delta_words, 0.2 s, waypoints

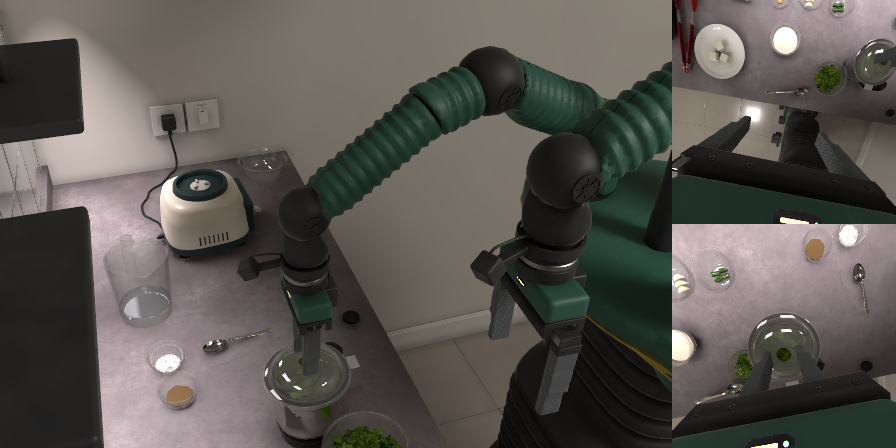R -42 777 767, -1 100 -1, -30 0 95, 40. L 221 598 577, 0 100 0, -26 0 97, 110. Camera 1846, 0 57 82, 100 0 0

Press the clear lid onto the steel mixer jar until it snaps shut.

R right 1 down 16 tipright 1 open 1 L left 3 down 1 near 1 tipaway 0
